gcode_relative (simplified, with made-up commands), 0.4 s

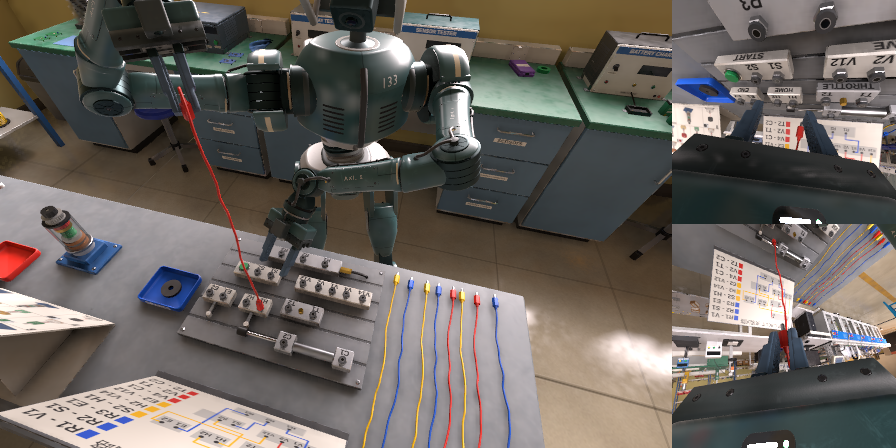R 362 -298 495, 61 22 -76, -35 94 0, 13. L 366 -226 101, 46 -46 -76, 70 71 0, 56. Base. Camera 801 -134 710, -67 8 -74, 11 99 1

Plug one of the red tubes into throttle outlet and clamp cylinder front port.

T1 G91 G1 X0.0 Y0.0 Z0.0 A0.0 B0.0 C0.0 S0.0
